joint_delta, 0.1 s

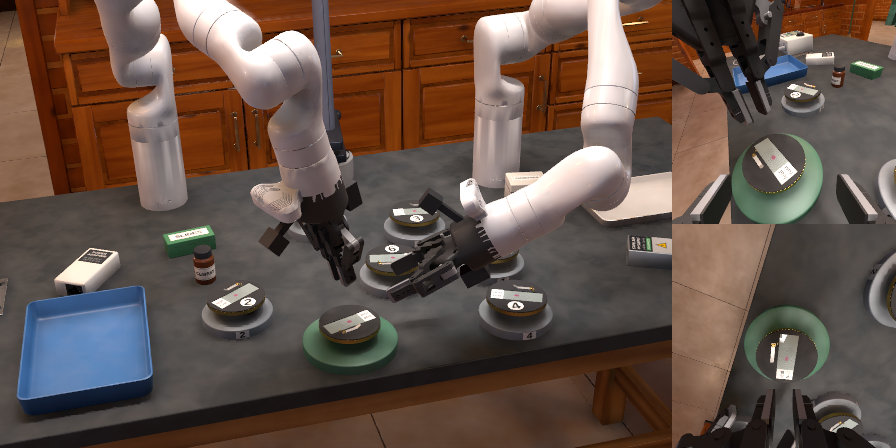R joints 8 56 -36 58 16 72 86, 601 -22 145, -11 22 -97, -85 -52 -2, 16. L joints -13 62 -25 82 -46 58 137, 584 61 107, -11 -86 -50, -97 19 -12, 85. Camera 1686 -90 793, -88 5 -47, 8 100 -4

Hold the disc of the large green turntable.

R509526511487493480469500 L499561495461481518480500
